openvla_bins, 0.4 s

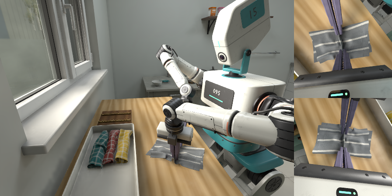R 154 219 749, -18 98 -9, -91 -13 40, 3. L 123 249 674, 12 83 55, 91 13 -39, 3. Base. Camera 485, -1 -94 -34

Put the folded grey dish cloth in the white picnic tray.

128 120 125 128 128 128 1 128 120 125 128 128 128 1 128 128 128
